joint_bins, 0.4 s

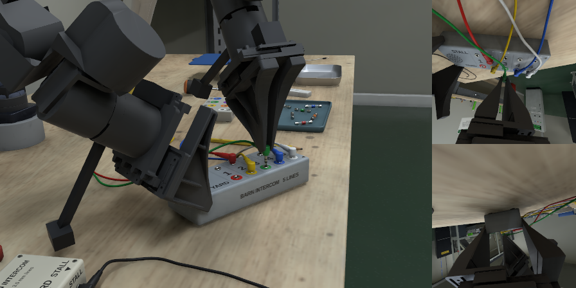R joints 6 2 138 -1 49 -35, 398 -173 29, 43 70 -57, -84 54 2, 65. L joints 43 44 60 41 90 1, 468 -88 68, 42 -40 -81, 68 74 -1, 8. Camera 608 -634 272, -33 88 -34, 94 33 -4

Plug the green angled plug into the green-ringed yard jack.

128 128 128 128 128 128 186 128 129 129 126 127 128 0
